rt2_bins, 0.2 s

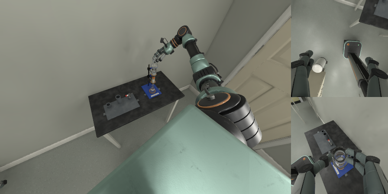R 580 -529 386, 46 51 -73, 75 -66 0, 30, tips 0 -24 145, 12 24 146, -12 23 146. L 314 325 485, 0 0 -100, 0 -100 0, 126, tips 0 75 145, 12 -74 147, -12 -74 147. Base. Camera 110 -48 799, 47 -38 -80, -63 -78 0

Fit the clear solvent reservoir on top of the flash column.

0 128 128 124 128 128 128 223 128 128 128 128 128 128 128 128 128 128 128 128 128 128 128 0 128 128 128 128 128 128 128 128 128 128 128 128
